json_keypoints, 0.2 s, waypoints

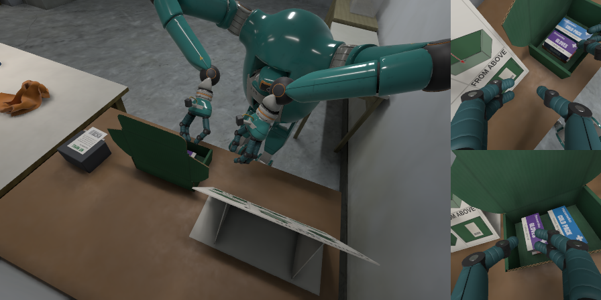R 519 -54 132, 68 29 -68, 17 -96 -24, 25, tips 0 -21 143, 12 22 145, -12 21 145. L 489 122 181, 46 -15 -88, -53 -83 -14, 36, tips 0 26 145, 12 -27 146, -12 -26 146. Base. Camera 851 311 702, -52 -34 -78, -64 76 9
{"right": {"points": [437.6, -88.8, 213.5, 515.4, -32.8, 137.9, 522.9, -75.9, 127.1], "thumb": [0.0, -20.5, 142.9], "index": [11.5, 22.1, 145.0], "middle": [-11.5, 21.1, 144.9]}, "left": {"points": [433.8, 140.2, 286.0, 474.1, 99.1, 177.1, 503.8, 145.7, 184.8], "thumb": [0.0, 26.4, 144.8], "index": [11.5, -26.5, 146.2], "middle": [-11.5, -26.3, 146.2]}, "base": [0.0, 0.0, 0.000]}

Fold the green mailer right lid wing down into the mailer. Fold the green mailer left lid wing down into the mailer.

{"right": {"points": [460.6, -110.1, 207.7, 536.4, -39.4, 142.9, 550.6, -82.3, 129.7], "thumb": [0.0, -29.5, 145.9], "index": [11.5, 28.1, 147.0], "middle": [-11.5, 28.1, 146.9]}, "left": {"points": [443.5, 132.1, 299.4, 482.7, 93.9, 188.5, 515.4, 142.7, 199.3], "thumb": [0.0, 29.2, 145.4], "index": [11.5, -28.2, 146.8], "middle": [-11.5, -28.0, 146.8]}, "base": [-0.2, 0.3, -0.001]}
